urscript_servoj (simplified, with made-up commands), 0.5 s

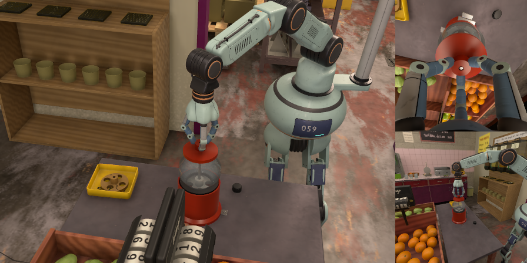R joints 45 46 55 5 74 -112, 453 -454 1031, -1 0 -100, 41 91 0, 28, tips 0 -22 146, 19 11 146, -19 11 146. Torso joints 292. Camera 1507 -501 1786, -83 3 -56, 1 100 3
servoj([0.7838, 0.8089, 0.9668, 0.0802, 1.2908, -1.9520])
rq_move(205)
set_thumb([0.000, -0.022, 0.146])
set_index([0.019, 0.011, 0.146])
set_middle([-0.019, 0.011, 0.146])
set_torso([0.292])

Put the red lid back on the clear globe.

servoj([0.7825, 0.8141, 0.9904, 0.0807, 1.2613, -1.9531])
rq_move(231)
set_thumb([0.000, -0.005, 0.138])
set_index([-0.003, -0.001, 0.133])
set_middle([0.003, -0.003, 0.133])
